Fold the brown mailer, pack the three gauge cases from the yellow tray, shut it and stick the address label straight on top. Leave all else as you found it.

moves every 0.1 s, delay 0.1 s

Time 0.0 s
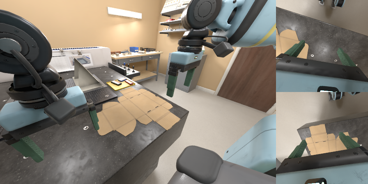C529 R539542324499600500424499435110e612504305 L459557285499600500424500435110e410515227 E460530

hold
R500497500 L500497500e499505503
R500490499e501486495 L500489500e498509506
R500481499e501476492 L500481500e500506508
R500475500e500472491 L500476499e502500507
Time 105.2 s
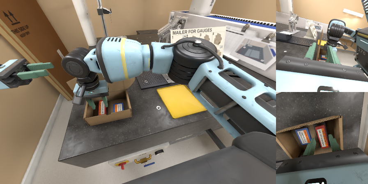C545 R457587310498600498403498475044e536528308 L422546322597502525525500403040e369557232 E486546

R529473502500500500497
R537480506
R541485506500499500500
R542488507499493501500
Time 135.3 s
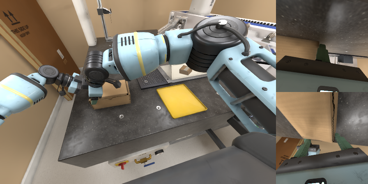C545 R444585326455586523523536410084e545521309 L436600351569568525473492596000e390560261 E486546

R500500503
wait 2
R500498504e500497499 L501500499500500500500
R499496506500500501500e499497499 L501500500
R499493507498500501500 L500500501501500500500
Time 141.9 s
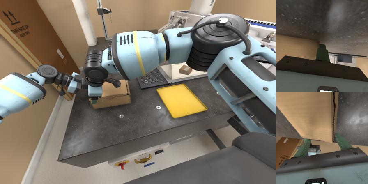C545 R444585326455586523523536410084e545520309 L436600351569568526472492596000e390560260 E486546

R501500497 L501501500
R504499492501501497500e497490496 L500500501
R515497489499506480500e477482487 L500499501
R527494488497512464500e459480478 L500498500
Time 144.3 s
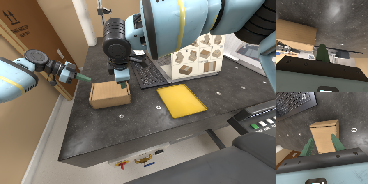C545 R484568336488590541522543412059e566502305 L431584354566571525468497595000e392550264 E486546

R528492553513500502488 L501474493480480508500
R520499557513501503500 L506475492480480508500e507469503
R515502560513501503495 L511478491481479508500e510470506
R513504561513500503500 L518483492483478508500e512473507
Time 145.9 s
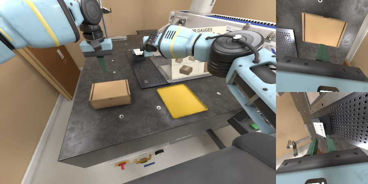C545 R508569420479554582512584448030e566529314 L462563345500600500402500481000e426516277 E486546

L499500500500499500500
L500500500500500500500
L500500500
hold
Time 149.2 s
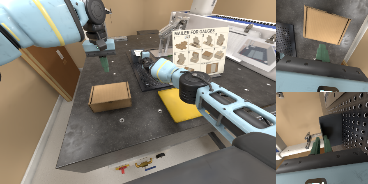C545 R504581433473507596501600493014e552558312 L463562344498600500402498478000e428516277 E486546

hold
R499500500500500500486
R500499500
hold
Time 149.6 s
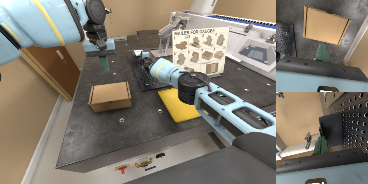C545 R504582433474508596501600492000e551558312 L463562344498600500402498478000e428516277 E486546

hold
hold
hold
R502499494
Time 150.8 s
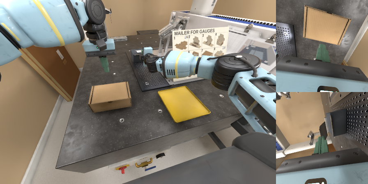C545 R506567413475509596502600491000e578543314 L463562344498600500402498478000e428516277 E486546

R488499441498500500500e518492496
R487500440498501500500e512496497
R487499440499501500500e507496498
R488500440499501500500e502495499
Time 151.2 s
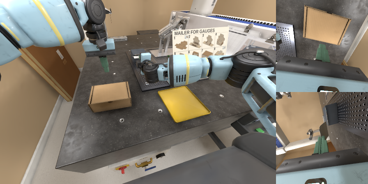C545 R502566386476511596502599489000e587538312 L463562344498600500402498478000e428516277 E486546

R488500440498501500500e496498501
R487501440e490499503
R486501440499501499500e483500504
R486499441499501499500e478501505 L501498498
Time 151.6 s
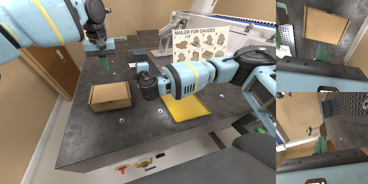C545 R498565360477514596503599486000e586536312 L463562344498600499402498478000e428515277 E486546

R484500441499501500500e468504505 L501499493
R477506444498501500500e458509506 L501503490
R466505451e445509504 L502498490
R457512459499501500500e438514501 L502502492
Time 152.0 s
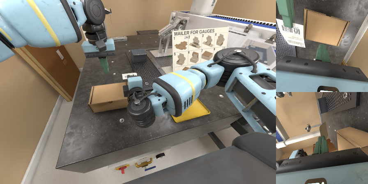C545 R490567335478516596503599484000e573539315 L464562342498600500402498478000e425515276 E486546

R452513470499501500500e437515495
R460511481499501500500 L500500499
R478507491
R492503497
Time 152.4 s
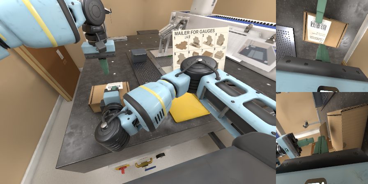C545 R473572323479517596503598483000e549544313 L464562340498600500402498478000e424514275 E486546

hold
hold
hold
R501512500500499500500 L502508502
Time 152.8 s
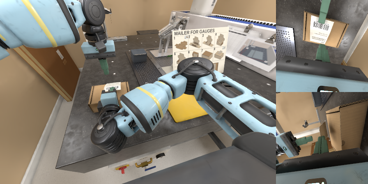C545 R472572323479517596503598483000e546545313 L464562340498600500402498478000e423514275 E486546

R501523499500498500500 L504517505
R501524500 L506527507
R500518500500499500500 L507532507
R500512500 L506534506
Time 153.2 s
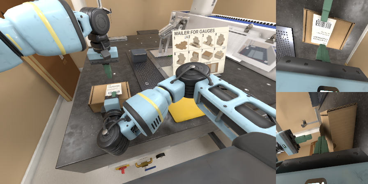C545 R472580323477517596503598483000e547550312 L466571342498600500402498479000e425518277 E486546

R500507500e499501500 L504533504
R500503500e498498500 L503527502e501510503
L501520500
L500512500
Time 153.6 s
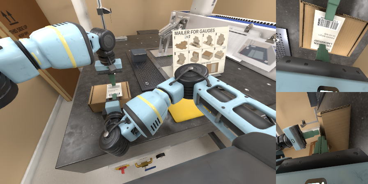C545 R472583323477517596503598483000e546551312 L468584343498600500402498479000e426525279 E486546

R500500500500500500512 L499509500
R500498500 L500506500
R500496498
R501497494
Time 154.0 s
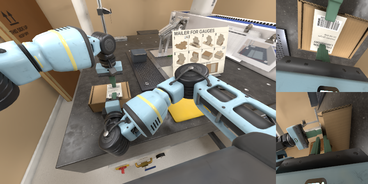C545 R472582323477517596503599483012e546550313 L468586343499600500402499479000e426526280 E486546

R501498488e493493499
R501498482499499500500e478462495 L499505501
R502497485500500500500e471444491
R504497489e478458491
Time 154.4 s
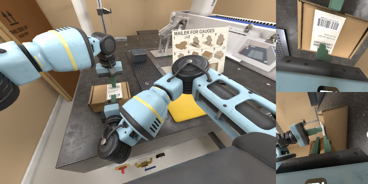C545 R472581317476517595503598483012e542544312 L468586344499600500402499479000e426526280 E486546

R503499494e490482495
Re498495499
R500500501
hold
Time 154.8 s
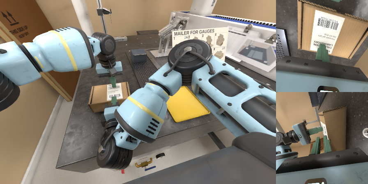C545 R474581315477517596504598483012e536533309 L468586344499600500402499479000e426526280 E486546

R504498501498500500506 L500503500
R520492501492500499500e523486506 L500498497
R537485503487500497509 L502492491
R544482508485501497500e551450501 L504492481
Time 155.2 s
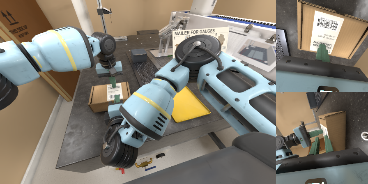C545 R480578315477525594505597475023e541530310 L468586342499600500402499479000e426526279 E486546

R544484514484501497505e558450495 L505498476
R543484517484501497500e573468495 L503507482
R543485518483500497506e578483491 L501511493
R543485519483500496500e576487484 L501509499
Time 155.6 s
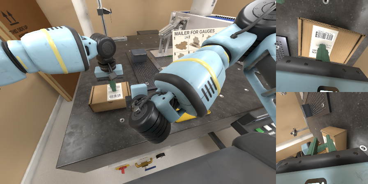C545 R499571322480547586510588454034e567513310 L470586335499600500402499479000e420523277 E486546

R542485519484500496505e571492479 L500502499
R542486519484501497500e565501477 L501496496499500500500
R538486517486501498500e554511480 L502491490
R523492509491500498500e531511489 L504492481
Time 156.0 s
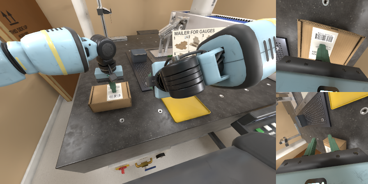C545 R517565330483567572514574434040e598510302 L470585333498600500402498479000e419523277 E486546

R508497503e509506497 L505499475
L503507483
L501511493
L501509498
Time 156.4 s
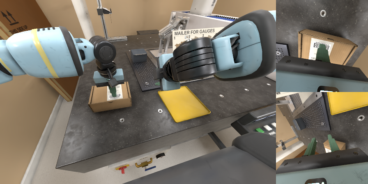C545 R521563332484571568515570430040e607513299 L472586325498600500402498479000e415521275 E486546

L500500499
L499489499
L494477500500500499510
L480468503501500497500e484486489
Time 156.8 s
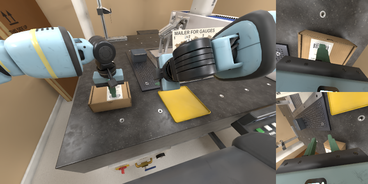C545 R521563332484571568515570430040e606513299 L471583325499600500402499479000e415521274 E486546

L466465504501500496518e475486484
L458467504501500495500e470491481
L455474502501500494510e468496480
R500500500 L452479501501500494500e467499478
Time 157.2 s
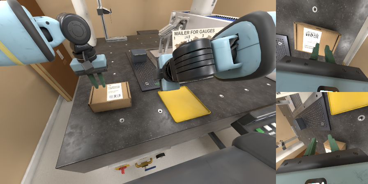C545 R521563332484571568515570430040e606513299 L456569326505600501403505478027e405516268 E486546

L449483499501500494510e468501477
L448487498501500495500e470504477
L453488499501500495500e476504480
L473492500
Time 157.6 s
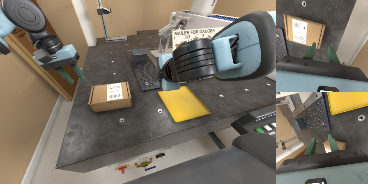C545 R520563332484571569515570431040e606514299 L434562326514599503403514479040e391517258 E486546

L492498500
hold
hold
hold
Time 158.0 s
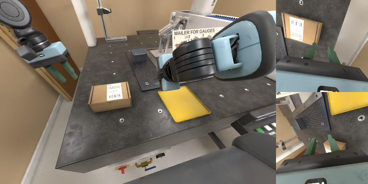C545 R520563332484571568515570430040e606513299 L430561326516599503404516479040e388517255 E486546

hold
hold
hold
hold
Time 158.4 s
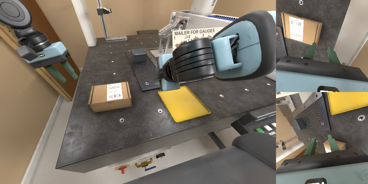C545 R520563332484571568515570430040e606513299 L430561326515599503404516479040e388517255 E486546

hold
hold
hold
hold
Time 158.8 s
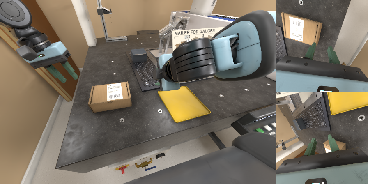C545 R520563332484571568515570430040e606513299 L430561326515599503404516479040e388517255 E486546

done
